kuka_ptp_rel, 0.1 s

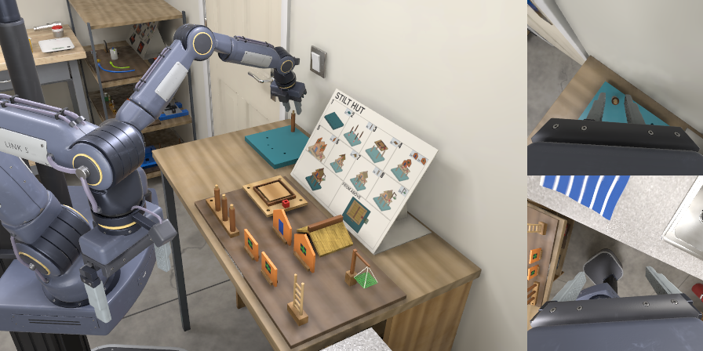R joints 23 -12 2 96 -18 88 9, 290 -402 304, 0 0 -100, -50 -87 0, 110. L joints 33 40 -10 58 -23 48 31, 522 657 106, 20 36 -91, 88 -48 0, 34. Torso joints 574. Base. Camera 511 -907 827, -5 84 -54, 100 6 0

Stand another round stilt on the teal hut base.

L: PTP_REL {A1 -1.97, A2 -2.34, A3 -0.83, A4 2.21, A5 -0.70, A6 0.81, A7 1.84}
L: GRIP(42.0)
